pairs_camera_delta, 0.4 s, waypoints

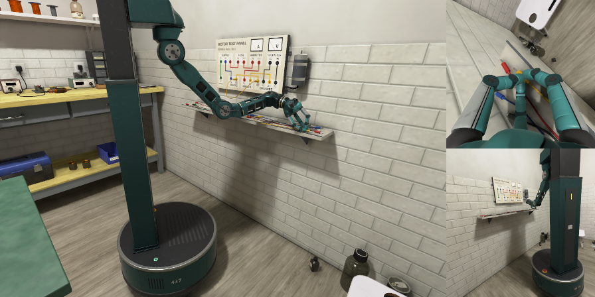R 401 -99 1106, 52 84 -16, -55 48 69, 1, tips 0 -1 147, 11 6 152, -10 6 151. Base. Camera 1133, 1 -93 -37

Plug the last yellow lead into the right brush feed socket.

position x=-3 y=-5 z=-6 rotation rx=+0.2 ry=+1.5 rz=+0.8 grip=-1 thumb thumb_x=+0 thumb_y=+2 thumb_z=-2 index index_x=-18 index_y=-10 index_z=-11 middle middle_x=+16 middle_y=-9 middle_z=-10
